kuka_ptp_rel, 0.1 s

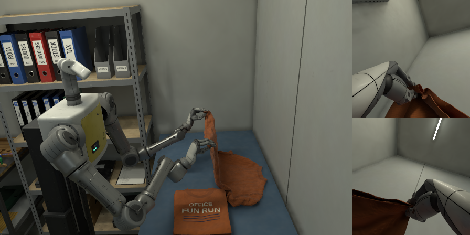R joints 37 12 -61 99 92 50 -74, 649 156 370, 90 45 -3, 2 2 100, 0, tips 17 41 135, 25 54 136, 6 53 136, -11 52 132. L joints 8 9 27 97 28 18 31, 616 575 370, 98 2 17, 14 -70 -70, 0, tips 17 -42 134, 27 -54 136, 7 -52 135, -11 -52 132. Torso joints 863. Base. Camera 683 -1128 1077, -14 91 -40, 99 13 -7

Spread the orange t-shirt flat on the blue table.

R: PTP_REL {A1 0.62, A2 -0.07, A3 0.28, A4 -1.31, A5 -0.24, A6 -0.20, A7 1.21}
L: PTP_REL {A1 0.98, A2 0.29, A3 -0.16, A4 -1.32, A5 0.06, A6 0.40, A7 -0.28}
SET_base({forward -7.1, left -1.4, turn_left 0.13})
